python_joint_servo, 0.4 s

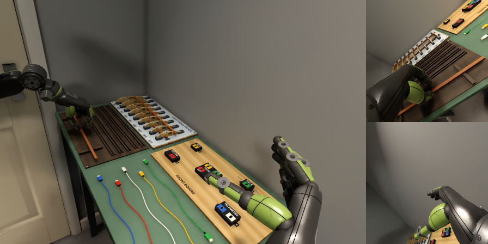R joints 2 24 34 118 -74 61 -150, 416 -275 288, 19 98 7, 94 -20 26, 96, tips 15 -12 123, 21 106 124, 4 106 125, -13 107 122, -28 104 102. L joints -29 50 25 133 49 -68 16, 346 359 40, 4 -2 -100, -99 9 -4, 14, tips 15 -32 125, 24 -61 126, 6 -61 126, -10 -41 66, -21 -39 60. Torso joints 453. Base. Camera 174 -407 484, 57 67 -49, 79 -61 9
right.servo_j([0.034, 0.417, 0.585, 2.056, -1.286, 1.065, -2.622])
right.gripper.move(0.096)
right.move_thumb(0.015, -0.012, 0.123)
right.move_index(0.021, 0.106, 0.124)
right.move_middle(0.004, 0.106, 0.125)
right.move_ring(-0.013, 0.107, 0.122)
right.move_little(-0.028, 0.104, 0.102)
left.servo_j([-0.498, 0.876, 0.435, 2.323, 0.847, -1.179, 0.273])
left.gripper.move(0.014)
left.move_thumb(0.015, -0.032, 0.125)
left.move_index(0.024, -0.061, 0.126)
left.move_middle(0.006, -0.061, 0.126)
left.move_ring(-0.010, -0.041, 0.066)
left.move_little(-0.021, -0.039, 0.060)
torso.move(0.453)
base.move(0.000, 0.000, 0.000)

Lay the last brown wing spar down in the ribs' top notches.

left.servo_j([-0.506, 0.868, 0.428, 2.320, 0.839, -1.167, 0.263])
left.move_ring(-0.010, -0.041, 0.065)
left.move_little(-0.021, -0.039, 0.059)
